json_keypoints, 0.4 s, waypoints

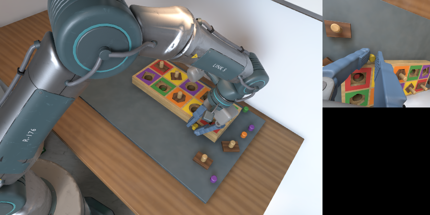R 461 -292 60, -11 32 -94, 37 89 26, 17. Base. Camera 17 -361 659, 58 24 -78, 48 -88 9
{"arm": {"points": [473.7, -330.1, 173.1, 453.9, -308.8, 55.2, 467.5, -275.4, 64.9]}, "base": [0.0, 0.0, 0.000]}

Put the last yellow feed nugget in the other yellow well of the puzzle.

{"arm": {"points": [528.2, -305.9, 197.8, 507.4, -288.9, 79.4, 521.1, -255.3, 87.6]}, "base": [0.1, 0.0, 0.000]}
